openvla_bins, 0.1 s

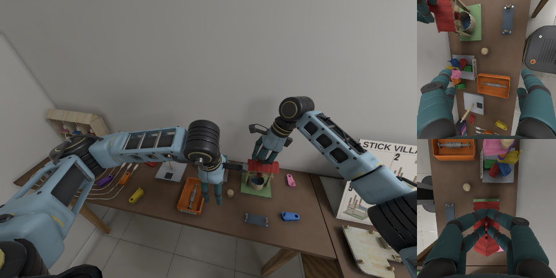R 188 70 578, -24 70 67, 21 -64 74, 0, tips 19 -6 130, 19 7 130, -19 8 131, -19 -9 131. L 25 124 488, 17 53 83, -20 84 -50, 112, tips 19 66 131, 19 -66 131, -19 -66 131, -19 65 131. Base. Camera 604, 0 -76 -65

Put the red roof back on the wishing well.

128 129 129 128 128 128 0 128 128 128 128 128 128 128 128 128 128 128 128 128 128 128 128 128 128 255 128 128 128 128 128 128 128 128 128 128 128 128 128 128 128
